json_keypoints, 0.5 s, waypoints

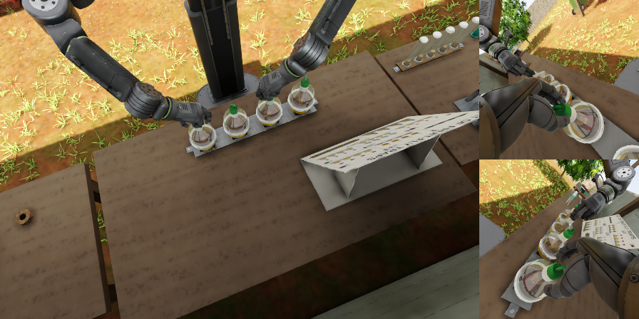R 503 -235 154, 0 -1 -100, 7 100 -1, 52, tips 12 7 104, 20 72 105, 5 72 105, -8 33 54, -18 32 49. L 503 15 153, 0 1 -100, 27 96 1, 19, tips 12 -23 104, 20 -55 105, 4 -55 105, -9 -36 47, -18 -35 43. Base. Camera 957 -201 841, -38 6 -92, 35 93 -8
{"right": {"points": [503.1, -234.2, 273.7, 500.6, -270.9, 153.9, 505.7, -198.8, 153.5], "thumb": [12.2, 6.6, 103.9], "index": [19.8, 71.5, 105.1], "middle": [4.9, 71.5, 105.2], "ring": [-8.0, 33.1, 53.7], "little": [-18.0, 32.5, 49.3]}, "left": {"points": [503.6, 13.4, 273.5, 508.5, 33.9, 153.7, 498.0, -4.1, 153.3], "thumb": [12.2, -22.7, 104.2], "index": [20.4, -54.7, 105.4], "middle": [4.4, -54.7, 104.6], "ring": [-8.6, -36.0, 46.9], "little": [-18.4, -35.0, 43.1]}, "base": [0.0, 0.0, 0.000]}

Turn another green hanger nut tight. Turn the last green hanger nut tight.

{"right": {"points": [503.7, -235.1, 273.4, 501.1, -271.8, 153.5, 506.2, -199.5, 153.2], "thumb": [11.7, 6.9, 103.9], "index": [19.8, 71.8, 105.1], "middle": [4.9, 71.9, 105.2], "ring": [-8.0, 33.3, 55.1], "little": [-17.9, 32.5, 49.4]}, "left": {"points": [502.2, 12.9, 273.9, 509.7, 22.7, 153.9, 494.8, 3.0, 153.9], "thumb": [14.1, -43.2, 97.3], "index": [18.5, -43.6, 102.3], "middle": [4.5, -47.2, 101.7], "ring": [-8.6, -36.0, 46.6], "little": [-18.0, -35.0, 43.2]}, "base": [0.2, 0.0, 0.000]}
